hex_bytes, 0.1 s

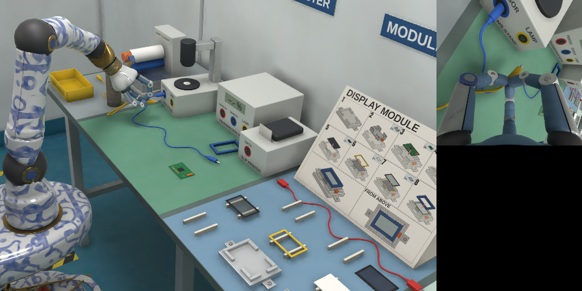R -191 778 1532, 62 78 12, 56 -32 -76, 2, tips 0 -10 132, 6 4 130, -8 6 133. Base. Camera 847, 3 52 85, 100 -6 0

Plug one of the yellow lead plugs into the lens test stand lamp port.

8307DF84987B839767FFF800800800800800800800800800800800800
